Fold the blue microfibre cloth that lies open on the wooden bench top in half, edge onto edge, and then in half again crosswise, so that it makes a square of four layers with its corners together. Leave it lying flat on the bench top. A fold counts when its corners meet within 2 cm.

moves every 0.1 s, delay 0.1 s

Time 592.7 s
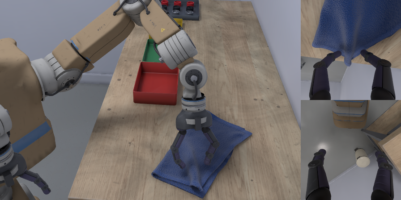C536 R425660371500600500577500563126t500426646i500574647e380586343 L529665410506595469598500518050t500534646i500467646e492583478

hold
hold
L499500500
L499503500
L499504500
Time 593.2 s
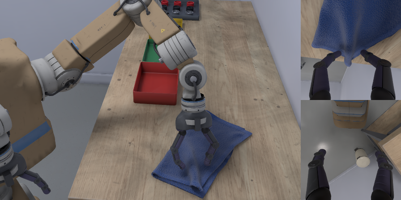C536 R425660371500600500577500563126t500426646i500574647e380586342 L529666410506595468598500518050t500534646i500467646e492583478

L498504500499500500500
L498504500
L498504501
L499504500
L499503500
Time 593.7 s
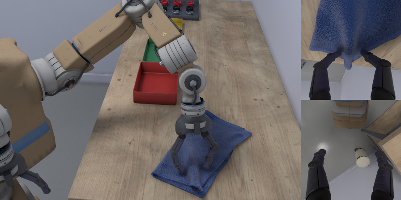C536 R425660372500600500577500563126t500426646i500574647e380586342 L529669410506594468598500518050t500534646i500467646e493585478

L499501500
L498501501
L498501500
hold
L499500500
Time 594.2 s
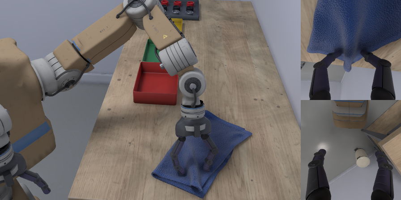C536 R425660372500600500577500563126t500426646i500574647e380586342 L529671410506594468598500518050t500534646i500467646e494586478

L498501501
L498501501
hold
hold
Lt500512500i500488500
Lt500517500i500482500
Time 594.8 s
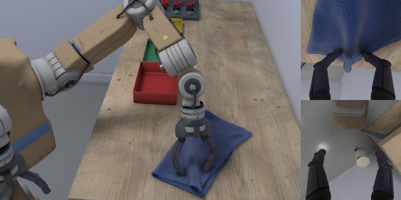C536 R425660371500600500577500563126t500426646i500574647e380586342 L529672410506594468598500518051t500534646i500467646e494586478

Lt500517499i500481499
L499499500t500512499i500486499
Li500491499
Lt500501500i500498500
Lt500487500i500517500
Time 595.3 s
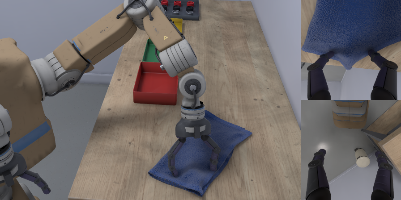C536 R425660371500600500577500563126t500426646i500574647e380586343 L529672410506594468598500518089t500553645i500447646e494587478

Lt500474498i500535496
Lt500465494i500549488
Lt500473494i500536489
Lt500481496i500521494
Lt500493501i500503503
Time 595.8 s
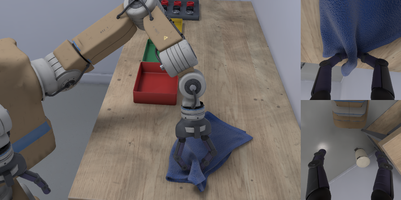C536 R425660371500600500577500563126t500426646i500574647e380586343 L529672410506594468598500518008t500517641i500493638e494587478

Lt500498502i500497504
Lt500498502i500497504
Lt500499501i500497503
Li500497502
hold
